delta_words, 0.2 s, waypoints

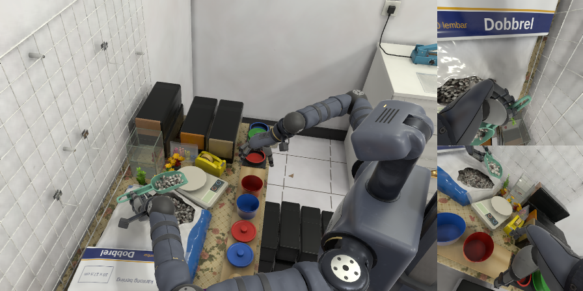R 167 925 937, 0 100 0, -97 0 25, 96, tips 15 -9 124, 23 103 125, 6 103 125, -10 40 66, -21 39 59. L -252 903 739, -55 10 83, -3 -99 10, 0, tips 16 -38 124, 23 -53 125, 4 -51 126, -12 -49 121, -27 -47 108. Base. Camera 1044, 2 67 74, 100 -3 0

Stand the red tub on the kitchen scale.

R left 9 down 5 near 35 ccw 2t500500500i500500500m500500500r500500500l500500500 L right 0 tipaway 0t501473488i498513494m500507497r501504498l501503499 B500500500
